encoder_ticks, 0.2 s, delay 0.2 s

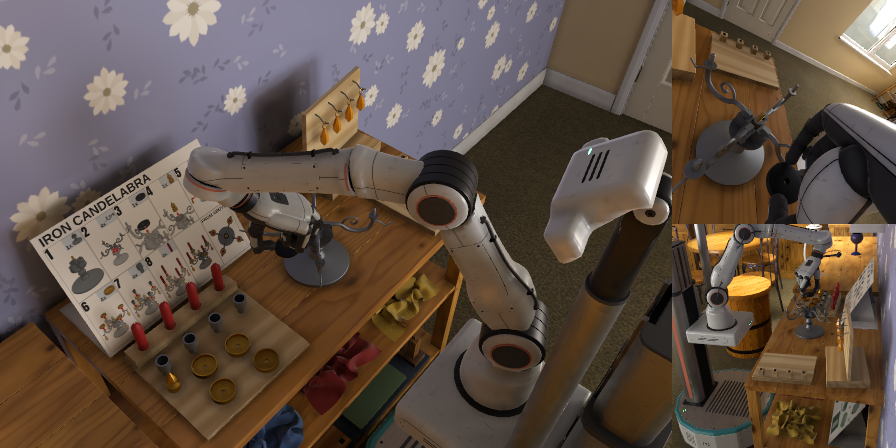R joints -24 24 82 -69 133 96, 542 113 162, -1 1 -100, -53 -85 -1, 28, tips 23 33 155, 23 100 157, 9 64 89, -15 61 79, -31 59 72. Torso joints 381. Base. Camera -103 727 1154, 44 -53 -72, -76 -65 1
1779,2318,2982,1265,3558,3145,28,23,33,155,23,100,157,9,64,89,-15,61,79,-31,59,72,381,0,0,2048

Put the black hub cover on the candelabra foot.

1852,2197,3114,1254,3325,3003,13,24,44,152,25,90,153,9,64,89,-15,62,79,-30,59,73,381,0,0,2048
